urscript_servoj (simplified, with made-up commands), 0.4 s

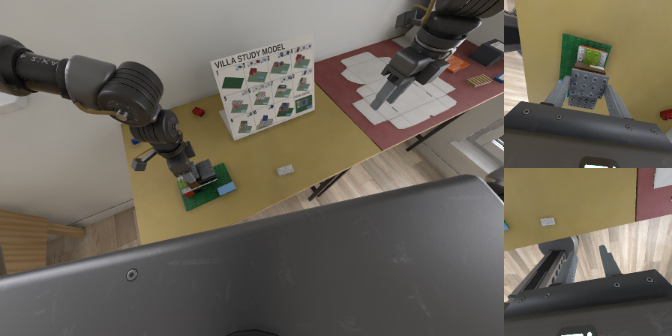R joints 148 59 -130 128 -83 28 -43, 383 -407 314, 0 1 -100, 24 -97 -1, 42. L joints 102 18 -112 127 -69 -1 -60, 399 133 125, 0 0 -100, 97 23 0, 63. Torso joints 744. Camera 113 -14 620, 45 -10 -89, -21 -98 0
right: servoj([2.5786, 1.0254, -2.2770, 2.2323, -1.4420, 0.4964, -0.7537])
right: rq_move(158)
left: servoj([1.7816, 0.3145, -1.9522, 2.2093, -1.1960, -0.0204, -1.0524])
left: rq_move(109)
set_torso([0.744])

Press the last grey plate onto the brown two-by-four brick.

right: servoj([2.5783, 1.0245, -2.2764, 2.2332, -1.4414, 0.4969, -0.7518])
left: servoj([1.7545, 0.3101, -1.9643, 2.1941, -1.1918, -0.0479, -1.0645])
left: rq_move(144)
